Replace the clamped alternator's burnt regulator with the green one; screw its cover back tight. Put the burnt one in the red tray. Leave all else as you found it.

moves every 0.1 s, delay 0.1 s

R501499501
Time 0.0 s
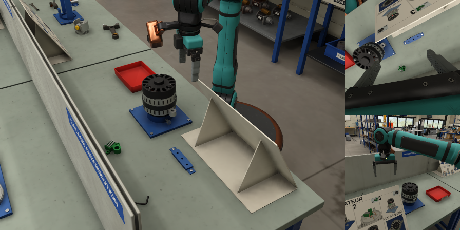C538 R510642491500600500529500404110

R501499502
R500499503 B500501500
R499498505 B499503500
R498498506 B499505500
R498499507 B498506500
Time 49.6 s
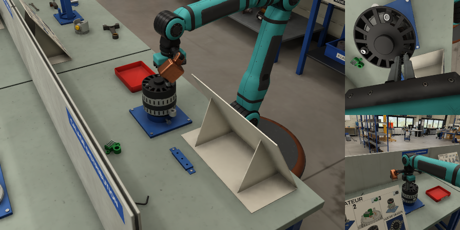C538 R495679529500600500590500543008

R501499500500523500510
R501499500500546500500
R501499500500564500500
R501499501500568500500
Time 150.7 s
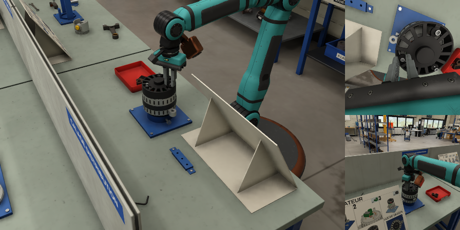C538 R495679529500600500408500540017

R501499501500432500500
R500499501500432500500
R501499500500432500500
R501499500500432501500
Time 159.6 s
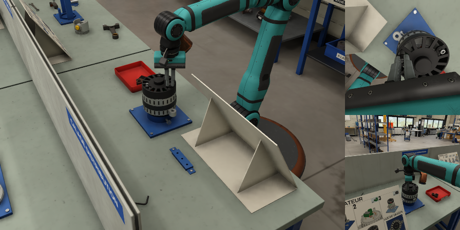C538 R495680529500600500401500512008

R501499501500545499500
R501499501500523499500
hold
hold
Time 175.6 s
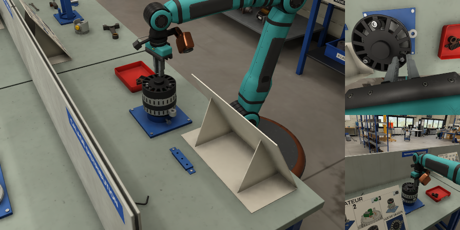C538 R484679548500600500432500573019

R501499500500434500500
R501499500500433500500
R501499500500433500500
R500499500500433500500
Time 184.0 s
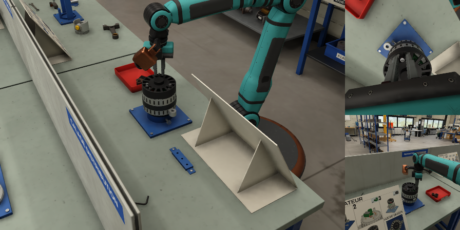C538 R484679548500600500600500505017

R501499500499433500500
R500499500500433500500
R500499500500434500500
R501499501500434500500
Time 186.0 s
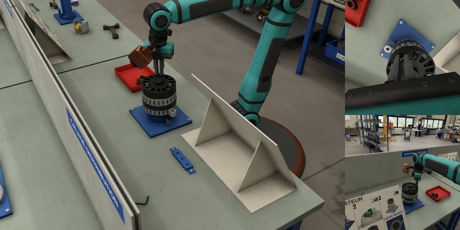C538 R484679548500600499595500468009

R501499501501567500500
R501499501501567500500
R501499501501566500500
R501499501501566500500
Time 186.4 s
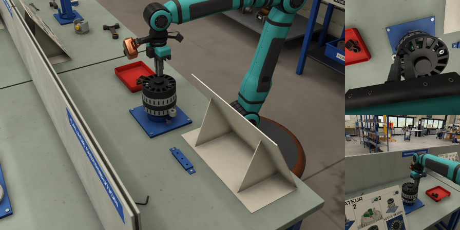C538 R484679548500600500542500409009

R501499501501566500500
R501499501501567500500
R501499501501567500500
R501499501501567500500
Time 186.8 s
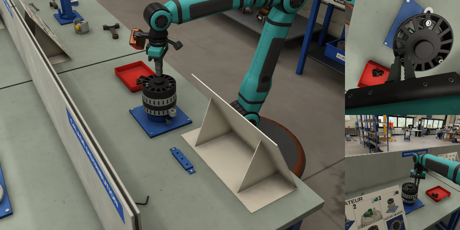C538 R484679548500600500464500407009

R501499501501566500500
R501499501501566499500
R501499501500566499500
R501499501500567499500
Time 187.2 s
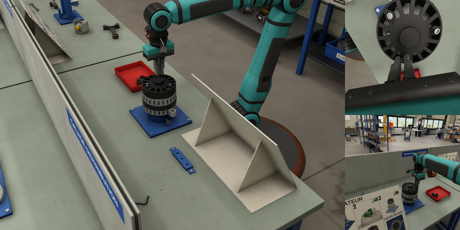C538 R484679548500600500408500461009

R501499501500567500500
R501499501501567500500
R501499501500566499500
R501499500500565499500
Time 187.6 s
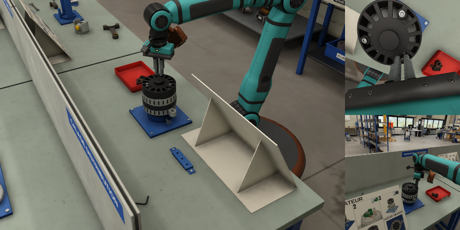C538 R484679548500600500408500540009

R501499500500548500500
R501499500500527500500
hold
hold
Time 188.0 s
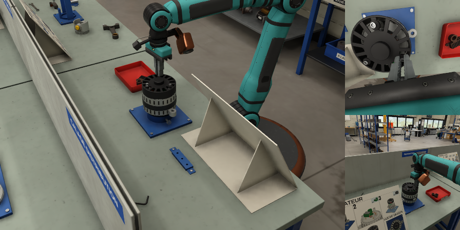C538 R484679548500600500441500581009

hold
R501499501500477500510
R501499501500455500508
R501499501500438500500
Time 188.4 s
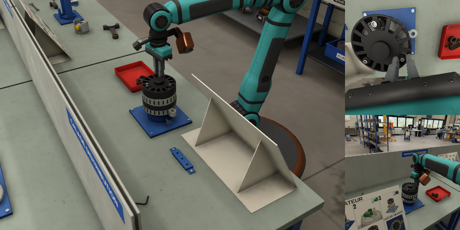C538 R484679548500600500432500573019

R501499500500434500500
R501499500500433500500
R501499500500433500500
R501499500500434500500
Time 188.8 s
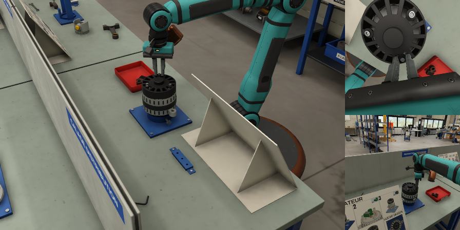C538 R484679548500600500400500503017

R500499500500434500500
R500499500500434501500
R501499500499433501500
R501499501499433501500
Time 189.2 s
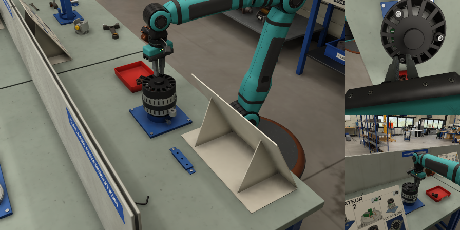C538 R484680548500600501429501430017

R501499501500433500500
R501499501500434500500
R501499500500434500500
R501499500499434500500
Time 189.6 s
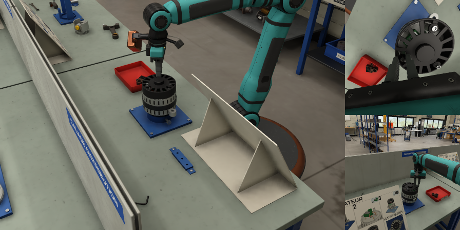C538 R484680548500600500501500400017

R501499500499433500500
R501499500499433500500
R501499501499433501500
R501499501499434501500
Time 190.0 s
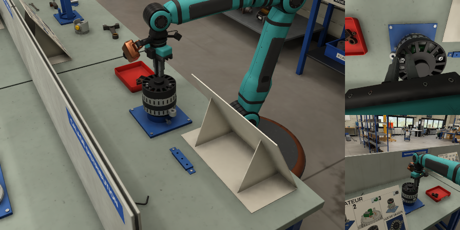C538 R484679548500600500573500432017

R501499501500434500500
R501499500500434500500
R501499500500433500500
R501499500499433500500
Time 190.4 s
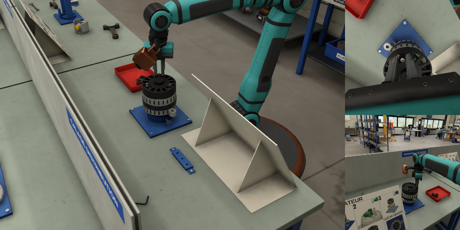C538 R484680548500600500600500505017

R501499500500433500500
R501499500500434500500
R501499500500434500500
R501499501500434499500
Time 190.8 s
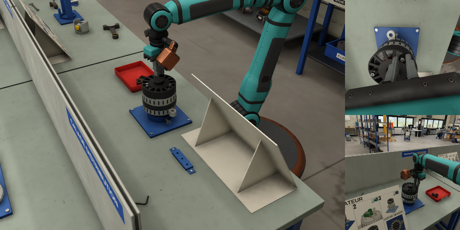C538 R484679548500600500565501576017

R501499501500433499500
R500499501500443500500
R501499500500465500500
R501499500500495500483
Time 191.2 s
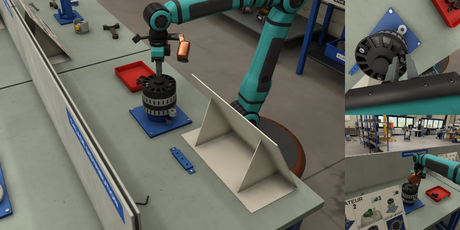C538 R484679548500600499496501600017

R501499500501528500500
R501499500501551500500
R501499500500564500500
R501499500500567500500
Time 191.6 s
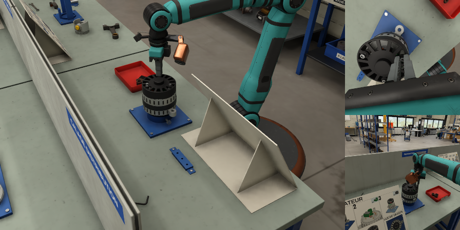C538 R484679548500600500528500596009

R501499501500567500500
R501499501500566500500
R501499501500566501500
R501499501500566501500
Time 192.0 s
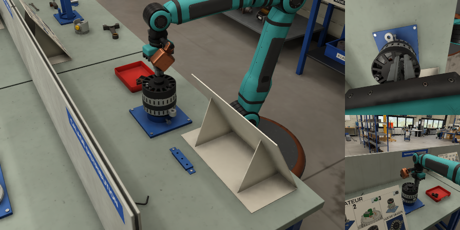C538 R484680548501600500589500546009

R501499501500567501500
R501499501500567500500
R501499501501567500500
R501499501501566500500
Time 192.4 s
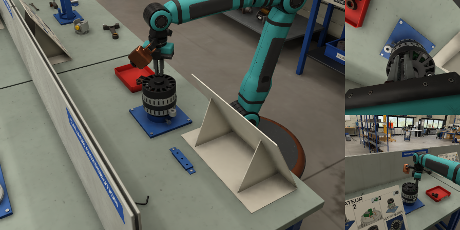C538 R484680548500600499595500468009

R501499501501566500500
R501499501501566501500
R501499501501567500500
R501499501501567500500
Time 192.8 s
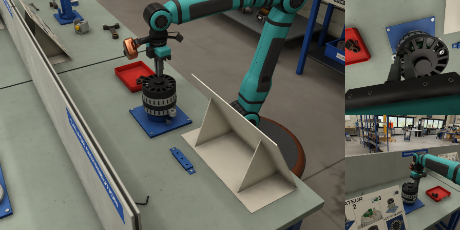C538 R484680548500600500542500409009

R501499501501567500500
R501499501501566500500
R501499501501566500500
R501499501501566500500
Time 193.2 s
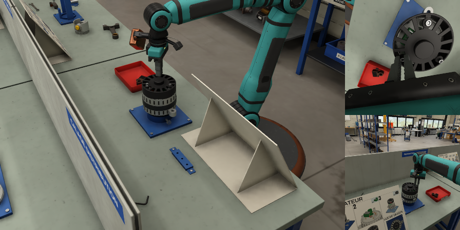C538 R484680548500600500464500407009

R501499501501567500500
R501499501500567499500
R501499501500567499500
R501499501500566499500
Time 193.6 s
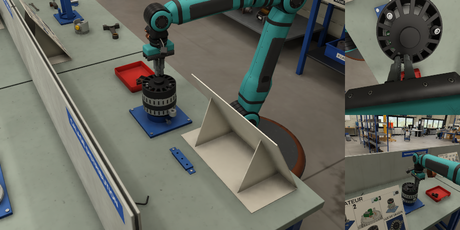C538 R484680548500600500408500462009

R501499501501566500500
R501499500501566500500
R501499500500567500500
R501499500500565499500
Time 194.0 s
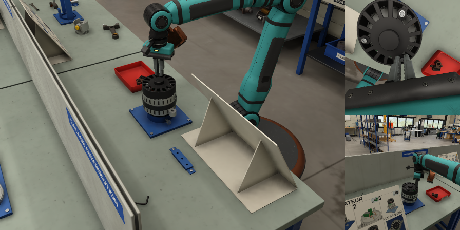C538 R484680548500600501408499540009

R501499500499549500500
hold
R501499501499509500500
hold
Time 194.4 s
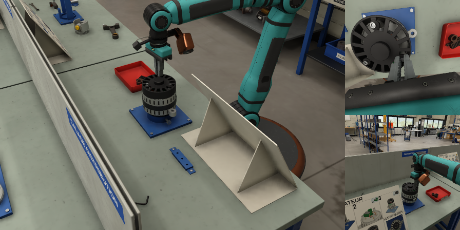C538 R484680548500600500441500581009

hold
R501499501500477500510
R501499501500453500508
R501499500500435500500
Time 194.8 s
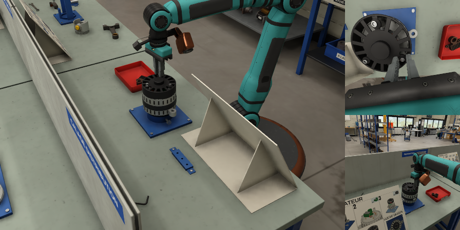C538 R484680548500600500431500573018

R500499500500431500500
R501499500500432500500
R501499500500433501500
R501499500500433501500
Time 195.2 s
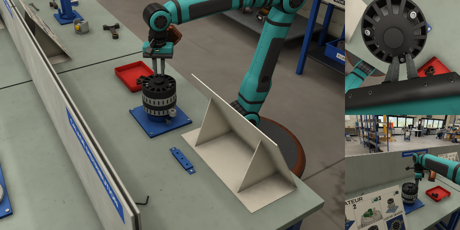C538 R484680548501600500400501500017

R501499500500434501500
R501499501500434500500
R501499501500434500500
R501499500500434500500
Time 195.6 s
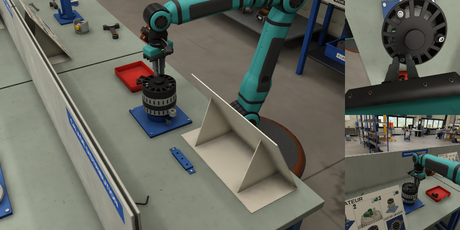C538 R484680548500600500431501428017

R501499500499434501500
R501499500499434501500
R501499501499434501500
R501499500500434500500
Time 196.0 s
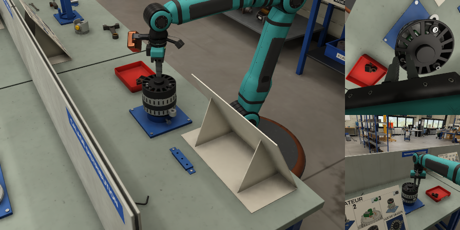C538 R484680548500600500504500400017

R501499500500434500500
R501499500500434500500
R501499501499434500500
R501499501499434500500
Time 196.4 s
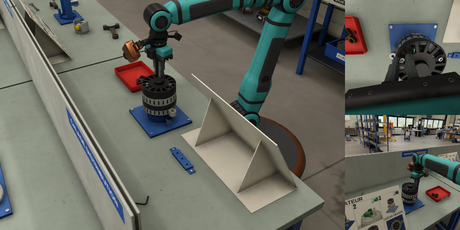C538 R484680548500600500574500433017

R501499501499434500500
R501499500500434500500
R501499500500434500500
R500499500500434500500
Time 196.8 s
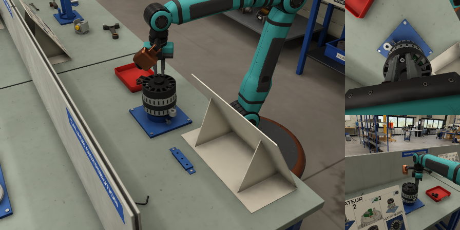C538 R484680548500600500600500506017

R500499500500434500500
R501499501500434500500
R501499500500434499500
R501499501500436499500
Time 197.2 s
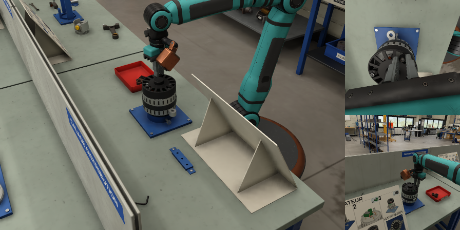C538 R484680548499600500565500576017

R501499500500454499500
R501499500500478500483
R501499500500512500500
R501499501500540500500
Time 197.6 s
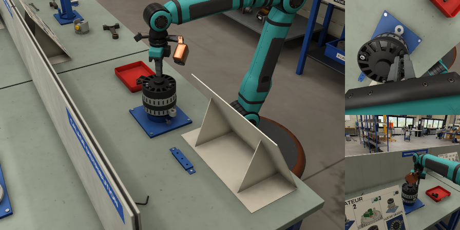C538 R484680548500600500521500598009

R501499500500559500500
R501499500500566500500
R501499500500567500500
R501499500500566500500
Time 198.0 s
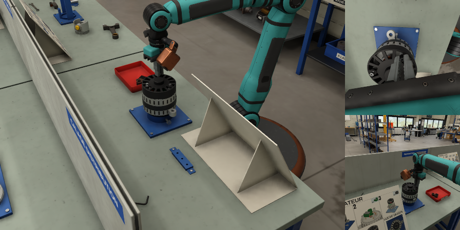C538 R484680548500600500578500563008

R501499500500566501500
R501499501500566501500
R501499501500566501500
R501499501500566500500
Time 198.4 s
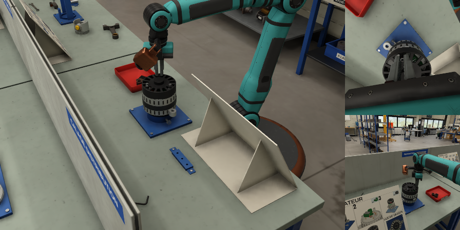C538 R484680548500600500599500488008

R501499501501566500500
R501499501501566500500
R501499501501566500500
R501499501501566500500
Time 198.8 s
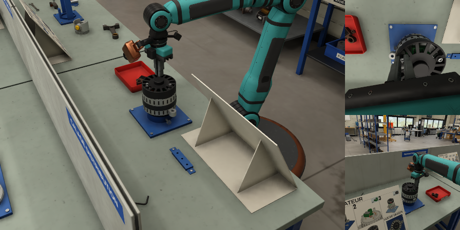C538 R484680548500600500561500421008

R501499501501566500500
R501499501501566500500
R501499501501566500500
R501499501501566500500
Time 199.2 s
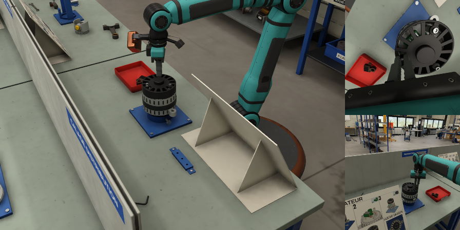C538 R484680548500600500486500401008

R501499501501566500500
R501499501501566500500
R501499501501566500500
R501499501500566499500
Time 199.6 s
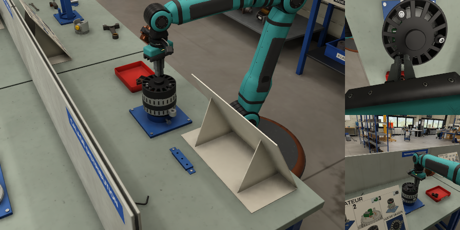C538 R484680548499600500419500441008

R501499501500566499500
R501498501500567499500
R501498501501568499500
R501498501500569499500
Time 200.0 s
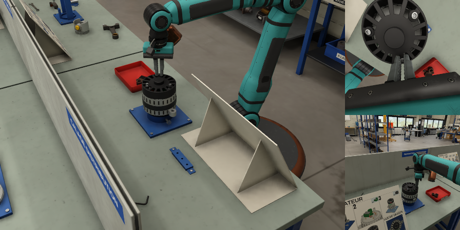C538 R484680548500600500402500518008

R501498501500568500500
R501498500500551500500
R500498500500528500500
hold
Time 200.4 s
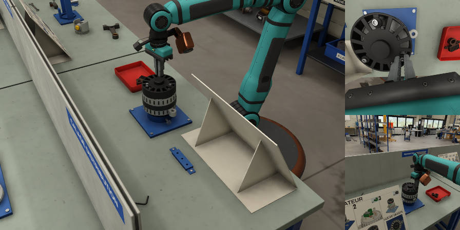C538 R484680548500600500438500579009

hold
hold
R500499500500500500510
R500499500500500500508
hold
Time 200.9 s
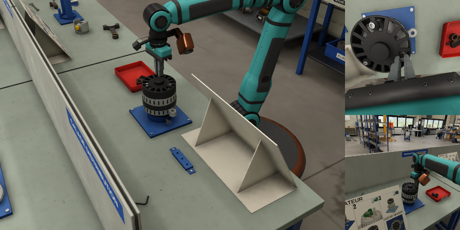C538 R484680548501600500441500581017

hold
R501498501500499501500
R501494501500488501500
R501489500500473500500
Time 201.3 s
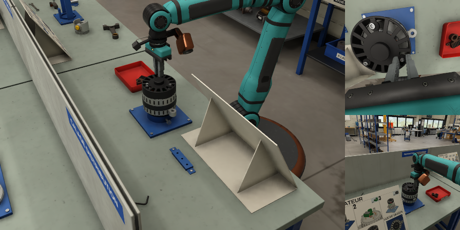C538 R484680548500600500441500581017

R500485498500456500500
R499484496500444500500
R497486493500437500500
R495489489500434500500
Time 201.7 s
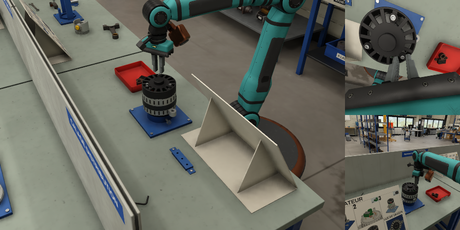C538 R484675547500600500408500540017

R492492485500433500500
R491494483499434500500
R491495484499440500500
R492496486499447501500
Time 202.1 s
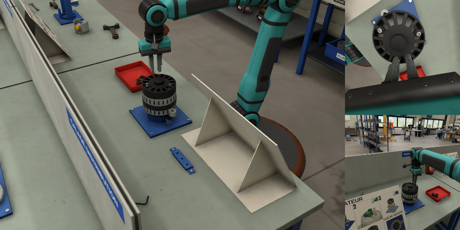C538 R481673542501600500408501462017

R494498489500460501500
R496499492500471501500
R496498492500469500500
R494498489500459500500
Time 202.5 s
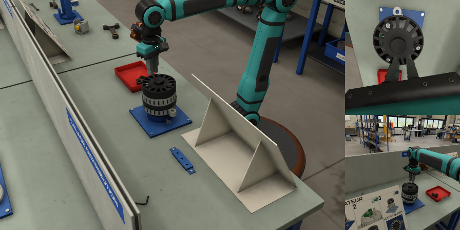C538 R478672538500600501436501423017

R492499485499446500500
R491501483499439500500
R492503484499435500500
R493504486499434501500
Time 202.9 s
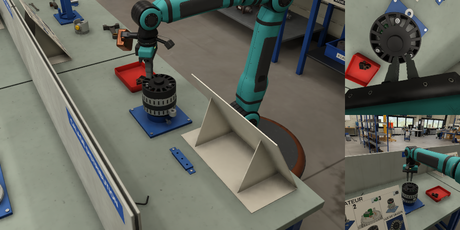C538 R475672533500600500494500400017

R494508490499434501500
R496512493499436500500
R499514497500443500500
R500513499500453500500
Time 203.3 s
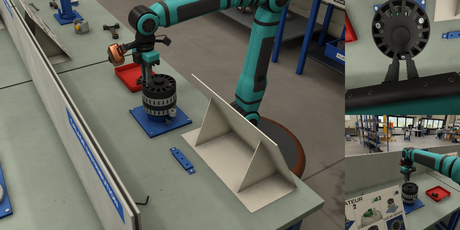C538 R473676529500600500567500426017

R501509500499469500500
hold
hold
R501499501
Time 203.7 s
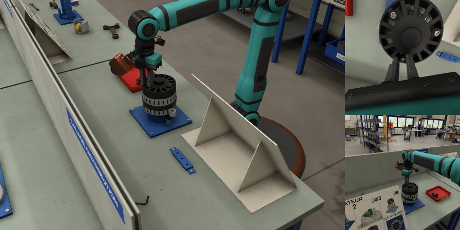C538 R473679529500600500589500454017

hold
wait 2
R501499500501523500483
R501499500501546500500
R501499500501564500500
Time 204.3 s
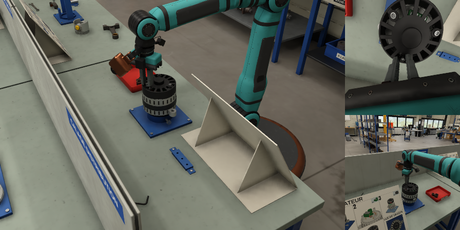C538 R473679529500600500586500449013

R501499500500568501500
R501499501500569501500
R501499501501569501500
R501499501501569500500
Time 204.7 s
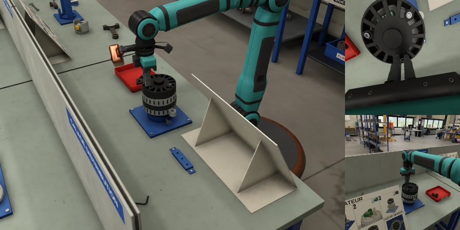C538 R473679529500600500525500403009

R501499501501568500500
R501499501500568500500
R501499501500568499500
R501499501500569499500
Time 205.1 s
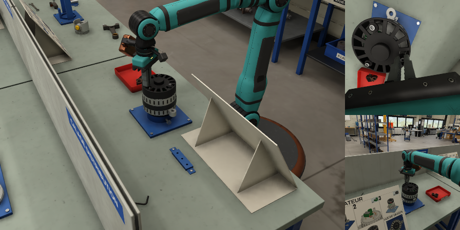C538 R473679529500600500445500416009

R501499501501569499500
R501499501501569499500
R501499501501569499500
R501499501500569500500
